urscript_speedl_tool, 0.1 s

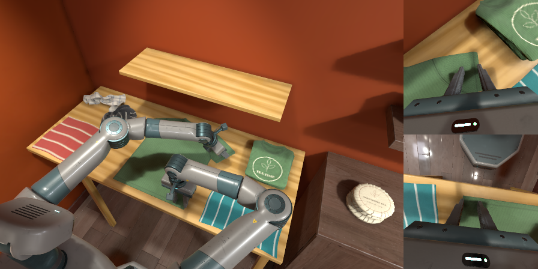R -75 968 496, 0 100 0, -91 0 41, 40. L 122 964 760, 41 86 29, 57 0 -82, 40. Base. Camera 983, 1 74 67, 100 -2 0

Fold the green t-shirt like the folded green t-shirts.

speedl(in_tool([0.000, 0.000, 0.000, 0.00, 0.00, 0.00]), a=5) # right
rq_move(176) # right
speedl(in_tool([0.000, 0.000, 0.000, 0.00, 0.00, 0.00]), a=5) # left
rq_move(176) # left
set_base([0.000, 0.000, 0.00])
